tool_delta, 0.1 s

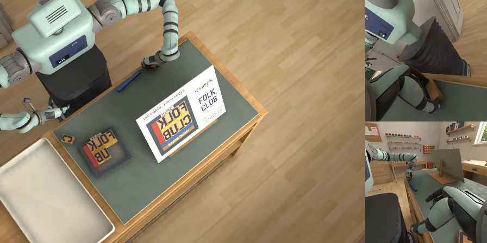R -455 1662 660, 6 71 70, 100 0 -9, 41, tips 13 2 104, 12 76 105, 5 37 62. L -62 1782 926, 0 100 0, 100 0 5, 37, tips 12 -5 104, 13 -73 105, 5 -37 62. Base. Camera 1814, 5 94 34, 100 -6 0

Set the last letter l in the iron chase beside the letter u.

R500500500500500500501t500500500i500500500m500500499 L500500500500500500493t500495500i500505500m500500500 B500500500
